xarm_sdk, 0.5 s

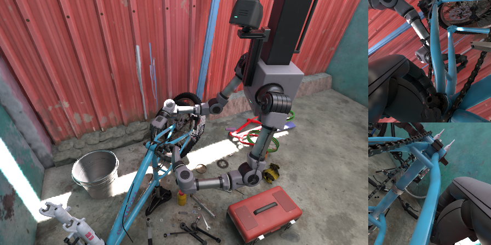R 595 16 446, 26 34 -90, 39 82 42, 0, tips 13 39 123, 21 48 125, 5 49 124, -11 41 60, -27 38 55. L 547 209 544, 89 -46 1, 46 89 -7, 19, tips 14 -29 124, 22 -65 125, 5 -61 124, -11 -40 66, -27 -37 60. Base. Camera 444 940 1335, -2 -77 -64, -100 1 1
right.set_servo_cartesian([595.3, 15.5, 446.1, 155.0, 4.6, 152.5])
right.set_gripper_position(0)
right.move_thumb(13.5, 39.0, 123.2)
right.move_index(20.5, 48.4, 124.9)
right.move_middle(5.0, 49.0, 124.3)
right.move_ring(-11.5, 40.7, 60.4)
right.move_little(-27.3, 38.3, 54.8)
left.set_servo_cartesian([547.2, 209.3, 543.9, -85.5, 86.2, -112.6])
left.set_gripper_position(170)
left.move_thumb(14.4, -28.8, 124.3)
left.move_index(22.1, -64.9, 124.9)
left.move_middle(5.0, -61.2, 123.9)
left.move_ring(-11.3, -39.9, 66.0)
left.move_little(-27.0, -37.4, 59.8)
base.move(0.0, 0.0, 0.0)

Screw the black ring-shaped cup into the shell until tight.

right.set_servo_cartesian([596.1, 15.2, 446.1, 155.1, 5.1, 152.6])
right.set_gripper_position(5)
right.move_thumb(14.4, 43.1, 122.1)
right.move_index(20.5, 51.6, 124.9)
right.move_middle(5.0, 48.4, 124.0)
right.move_ring(-11.5, 40.7, 60.3)
right.move_little(-27.2, 38.4, 54.7)
left.set_servo_cartesian([556.3, 205.5, 542.6, 90.1, 30.7, 63.2])
left.set_gripper_position(216)
left.move_thumb(14.5, -29.0, 124.3)
left.move_index(22.4, -65.0, 125.4)
left.move_middle(5.0, -72.8, 128.2)
left.move_ring(-11.4, -39.5, 66.1)
left.move_little(-27.2, -38.0, 60.0)
base.move(0.0, 0.1, 0.0)
